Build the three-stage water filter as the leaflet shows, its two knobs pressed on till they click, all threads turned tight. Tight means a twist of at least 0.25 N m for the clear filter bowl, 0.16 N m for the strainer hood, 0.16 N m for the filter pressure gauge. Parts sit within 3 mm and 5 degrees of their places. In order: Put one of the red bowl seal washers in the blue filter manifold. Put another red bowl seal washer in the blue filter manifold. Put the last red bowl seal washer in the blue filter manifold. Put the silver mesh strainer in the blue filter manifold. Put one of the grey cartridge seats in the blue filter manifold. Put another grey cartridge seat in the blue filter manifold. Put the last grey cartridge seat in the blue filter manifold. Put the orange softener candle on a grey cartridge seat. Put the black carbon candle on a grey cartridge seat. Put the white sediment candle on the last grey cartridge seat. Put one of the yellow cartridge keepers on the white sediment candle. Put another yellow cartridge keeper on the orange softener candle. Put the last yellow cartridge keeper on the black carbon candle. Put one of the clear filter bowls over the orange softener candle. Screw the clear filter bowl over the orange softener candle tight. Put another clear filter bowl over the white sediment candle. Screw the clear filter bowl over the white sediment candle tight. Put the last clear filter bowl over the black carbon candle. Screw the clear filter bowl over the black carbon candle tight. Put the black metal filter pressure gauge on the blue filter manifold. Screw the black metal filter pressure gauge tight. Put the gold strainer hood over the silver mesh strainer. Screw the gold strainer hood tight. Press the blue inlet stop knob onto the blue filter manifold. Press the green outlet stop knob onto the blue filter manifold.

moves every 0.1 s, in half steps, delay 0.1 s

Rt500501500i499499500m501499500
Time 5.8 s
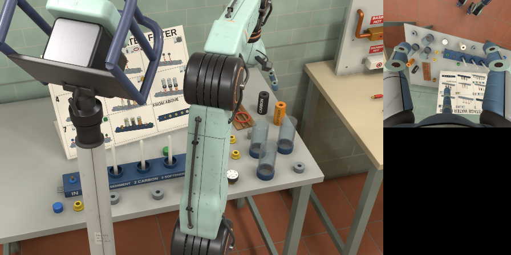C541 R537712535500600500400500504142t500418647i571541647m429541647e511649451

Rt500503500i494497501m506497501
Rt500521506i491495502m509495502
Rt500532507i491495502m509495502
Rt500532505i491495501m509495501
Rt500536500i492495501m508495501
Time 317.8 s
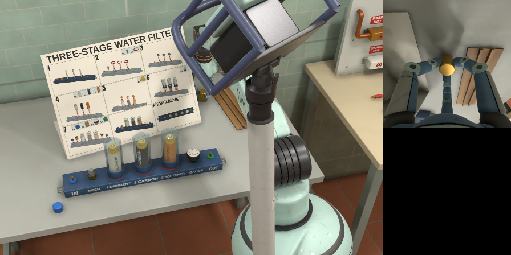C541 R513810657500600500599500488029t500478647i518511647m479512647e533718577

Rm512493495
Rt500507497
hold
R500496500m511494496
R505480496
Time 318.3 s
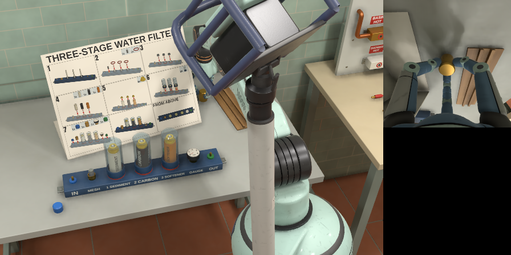C541 R513810657500600500599500488028t500478646i518511646m480511647e533718577

R511458490500498500500
R525432481500494500500
R537414471500492500500t500509496i489494495m512493494
R537408458500486500500t500510496i488494495m514493494
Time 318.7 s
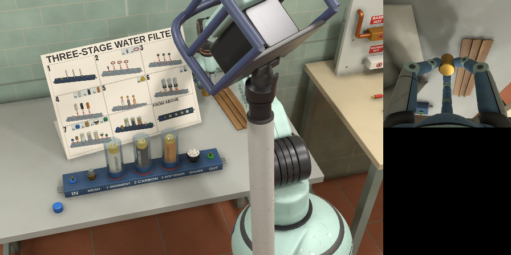C541 R518796653500600500600500491028t500478646i518511646m480511647e535703573

R531408449499478498500t500511496i486493494m515492493
R515410438499472498500
R499416427498466501500
R481426420498458501500i486492493
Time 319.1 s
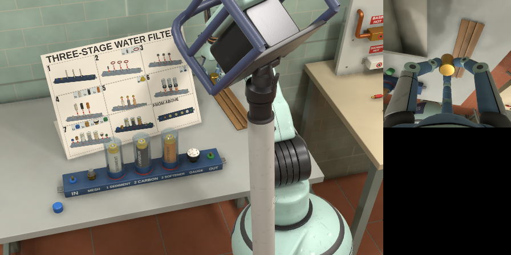C541 R521777640500600501599500512027t500479646i518511647m480511647e537682560

R469434415497452499500
R460442412497450499500
R452448413497448499500
R445454413498446501500
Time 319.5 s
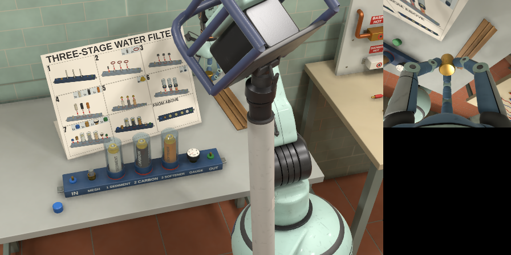C541 R513764622500600501588500547027t500479646i518511646m480511647e535667544

R442458414498446501500
R440462415500446500500
R435466414500446500500
R433468415497446499500
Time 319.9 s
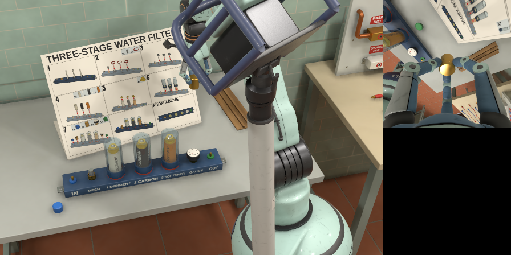C541 R499756603500600501562499578027t500479646i518511646m480511647e533659529

R433472415497446499500
R430476418498448501500
R428478417498446501500
R426484419498446501500
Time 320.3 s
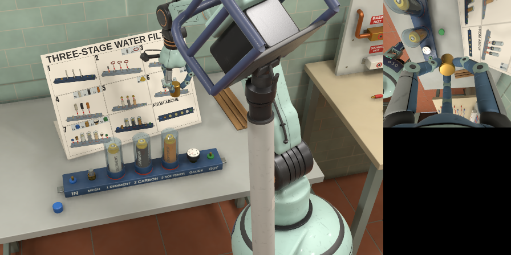C541 R484750585501600501526499597027t500479646i518511646m480511647e532655519

R423490422498448501500
R420494426498448501500
R416500427498446501500
R415508429498448501500
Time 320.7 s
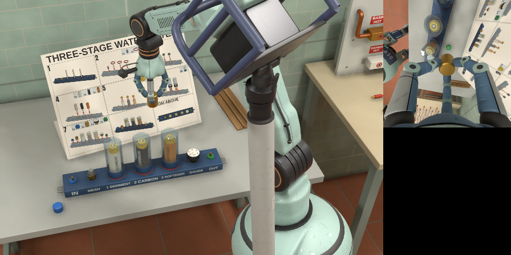C541 R466749568501600501485500599027t500479646i518511646m480511647e527655515

R414512434498448501500
R412520439498448501500t500510495i486493493
R411528443499448503500
R409536448499446503500
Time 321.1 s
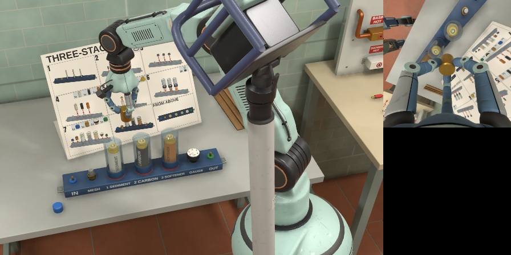C541 R446754555501600500448500585027t500479646i518511646m480511647e517660514

R411542454499448503500
R415552461498452501500
R424562469500454500500
R442580477501458502500
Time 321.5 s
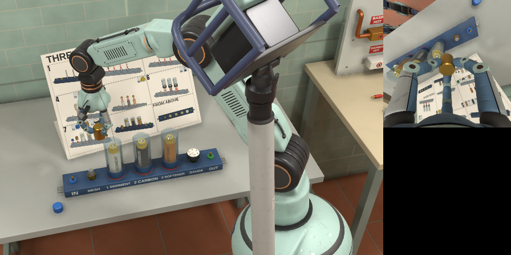C541 R427765546501600500420501560027t500479646i518511646m480511647e502670515

R461594486499466503500
R481594494499474503500
R495586497501478502500
R502564499501486502500
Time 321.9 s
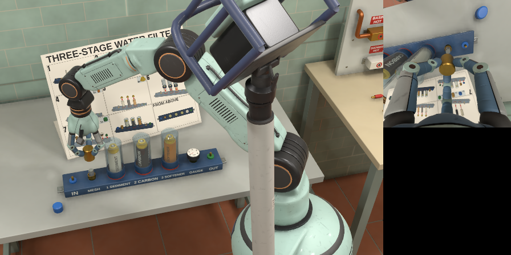C541 R422785544500600500409500540027t500479646i518511646m480511647e493680517

R501540502500492500500
R501518502
hold
hold
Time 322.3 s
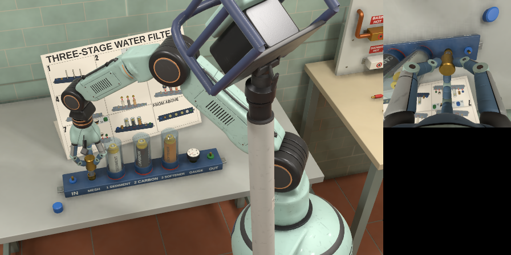C541 R422791544500600500407500537027t500479646i518511646m480511647e491682518

hold
R499508498
R497518497
R497520497
R499518498
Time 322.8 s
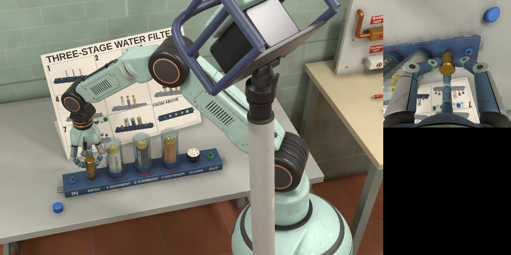C541 R421793544501600500407501537027t500479646i518511646m480511647e490684518

R500522500
R500528500
R500526500
R500520500
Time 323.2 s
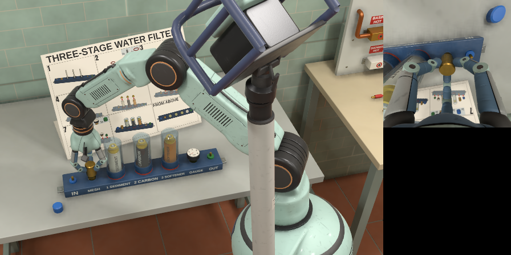C541 R421799544501600500407500537027t500479646i518511646m480511647e488686519

R502510499
hold
R502498499
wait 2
R502500499498502501500
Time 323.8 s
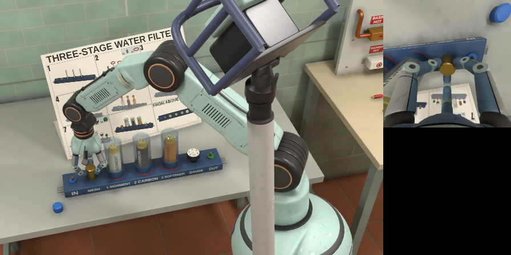C541 R421801544500600500407500537027t500479646i518511646m480512647e487687519

R502502499498506501500
R502502499500512500500
R502504499500520500500
R501502497500528500500t500509497i485494494m515491493
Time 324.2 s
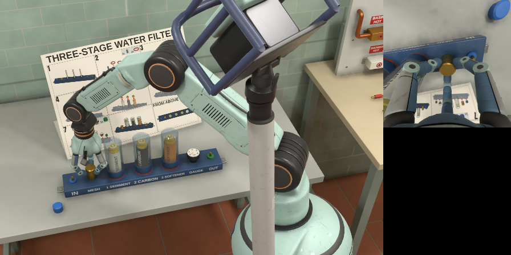C541 R421801544500600500411500545027t500479646i519511646m481512647e487687519

R501502497500536500500
R500502500500538500500
R500502500499538498500
R500502500499540498500
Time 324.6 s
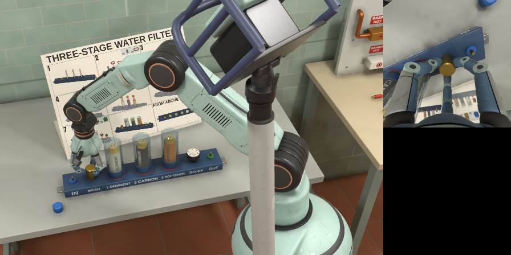C541 R421801544500600500426500568027t500480646i519511647m481512647e487687519

R502502499500540500500
R502502499500540500500
R499502498500540500500
R500502500500540500500
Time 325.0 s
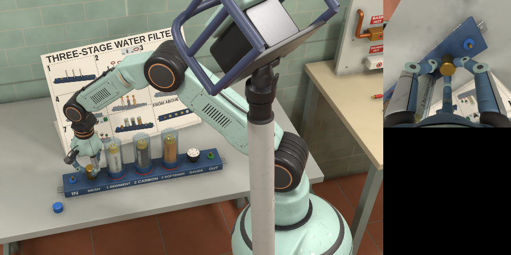C541 R421801544500600500450500587027t500480646i519511647m481512647e487687519

R502500499500538500500
R502502499500530500500
R500502500500520500500
R500502500500512500500
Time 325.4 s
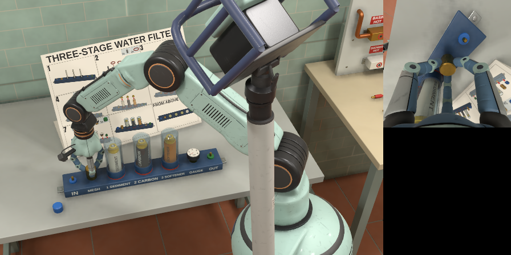C541 R421801544500600500470500596027t500480646i519511647m481512647e487687519

Ri484493492
hold
hold
R500500500
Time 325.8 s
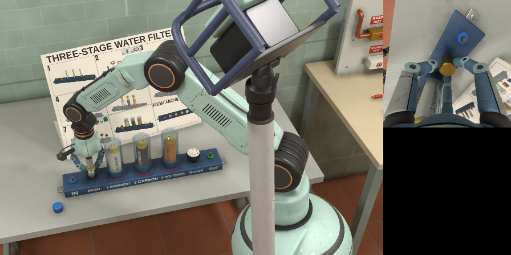C541 R421801544500600500472500596027t500479646i518511647m481512647e487687519

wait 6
R500500500
Rt500506497i489496495m511494495
R502502499t500502499i497499499m503498499
R501502497500498500500t500499500i501501500m499501500
Rt500497500i503502500m497502500
R502502499499496498500t500494500i504502500m495502500
R500502500501488491500t500492500i507503499m493503499
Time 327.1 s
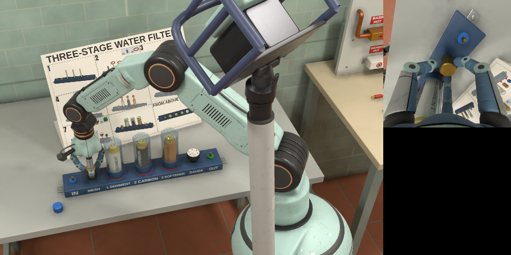C541 R421801543500600500471500596033t500477646i521513647m478514647e487687519

R496502501503478484500i506502500m496502500
R494502500504472475500i503501500m498501500
R494504500503470472500
R494504500502468470500
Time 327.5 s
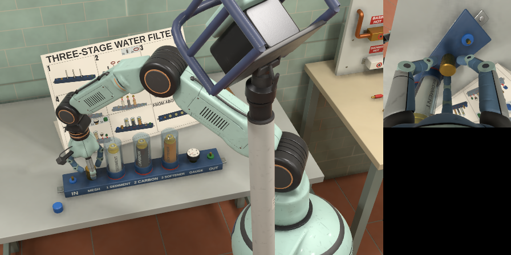C541 R421802543514599503455504589045t500470646i526515647m474516647e482695518

R496504499501468472500
R496502499497468478500
R498502501492460484500
R500502500481436487500
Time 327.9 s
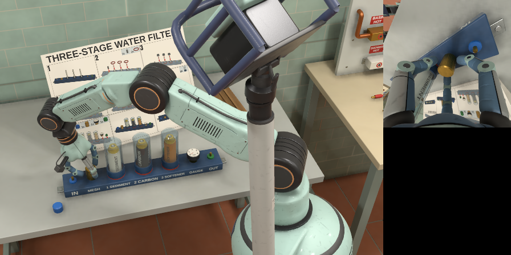C541 R420802544531595507436515575044t500470646i526515647m474516647e476705516

R500502500471414489500
R500500500467404490500
R500500500466402492500
R500500500466402492500
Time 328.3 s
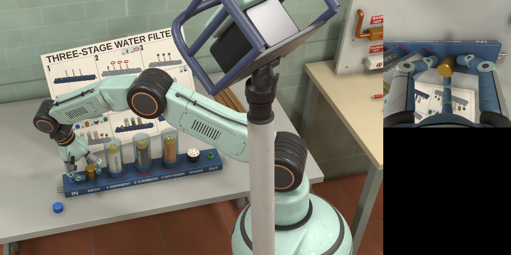C541 R421802544533594508407531517044t500470646i526515647m474516647e476706516

R500500500465402491500
R500500500465402491500
R500500500465402491500
R500500500467402490500
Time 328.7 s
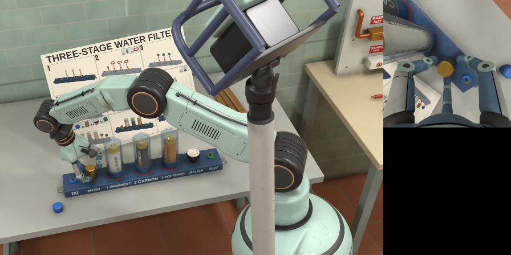C541 R421802544533594508425531442044t500470646i526515647m474516647e476706516

R500500500465402491500
R500500500465400491500
R501500502466402492500
R500500500466402492500
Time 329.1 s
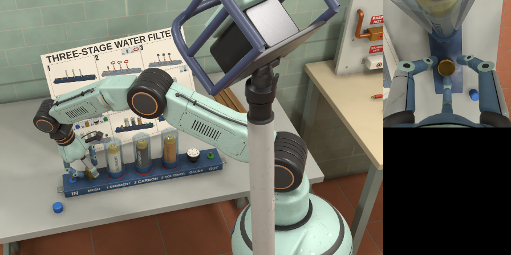C541 R421802544533594508488513402044t500470646i526515647m474516647e476706516

R500500500465402491500
R500500500467402490500
R500500500466400492500
R500500500466400492500
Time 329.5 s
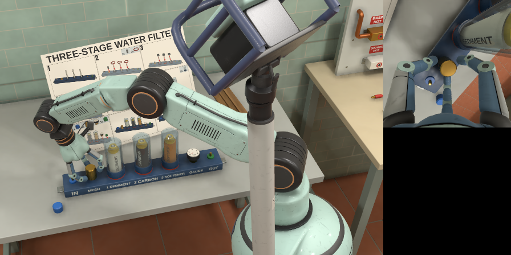C541 R421802544533594508558487420044t500470646i526515647m474516647e476706516

R500500500470412491500
R500500500481448494500
hold
hold
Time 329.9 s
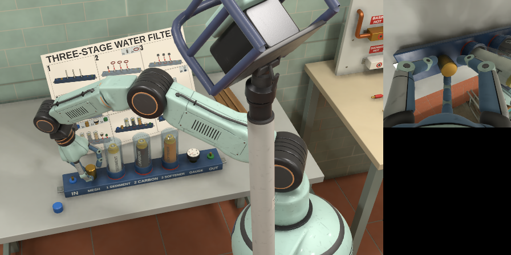C541 R421802544533594508588472463044t500470646i526515647m474516647e476706516

Ri499499500m501499500
R500500500501500502500t500504500i496498500m504497500
R500500500499500504500
R500498500499502504500t500504500i496498500m504497500
